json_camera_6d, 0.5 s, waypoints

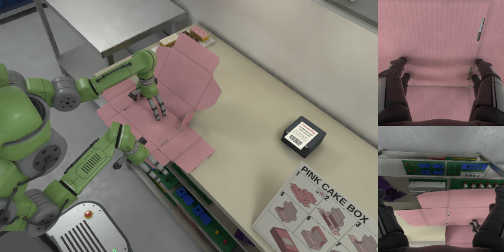R -163 129 1231, 22 39 89, -70 -58 42, 126, tips 19 -101 127, 18 101 130, -18 101 129, -18 -103 129. L -171 -86 1404, -2 61 79, -70 -57 42, 126, tips 18 74 146, 18 -74 147, -18 -74 146, -18 75 146. Base. Camera 1958, 2 -61 -79
{"right": {"position": [-0.163, 0.129, 1.231], "rotation": [-0.683, 0.715, -0.148, -0.698, -0.580, 0.421], "gripper": 0.126, "thumb": [0.019, -0.101, 0.127], "index": [0.018, 0.101, 0.130], "middle": [-0.018, 0.101, 0.129], "ring": [-0.018, -0.103, 0.129]}, "left": {"position": [-0.171, -0.086, 1.404], "rotation": [-0.712, 0.545, -0.443, -0.702, -0.574, 0.422], "gripper": 0.126, "thumb": [0.018, 0.074, 0.146], "index": [0.018, -0.074, 0.147], "middle": [-0.018, -0.074, 0.146], "ring": [-0.018, 0.075, 0.146]}, "base": [0.000, 0.000, 0.000]}

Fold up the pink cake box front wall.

{"right": {"position": [-0.182, 0.175, 1.257], "rotation": [-0.559, 0.810, 0.179, -0.700, -0.576, 0.422], "gripper": 0.126, "thumb": [0.019, -0.102, 0.127], "index": [0.018, 0.103, 0.128], "middle": [-0.018, 0.103, 0.129], "ring": [-0.018, -0.103, 0.129]}, "left": {"position": [-0.172, -0.077, 1.413], "rotation": [-0.712, 0.546, -0.441, -0.702, -0.574, 0.421], "gripper": 0.126, "thumb": [0.018, 0.074, 0.147], "index": [0.018, -0.074, 0.147], "middle": [-0.018, -0.074, 0.146], "ring": [-0.018, 0.073, 0.147]}, "base": [0.000, 0.000, 0.000]}
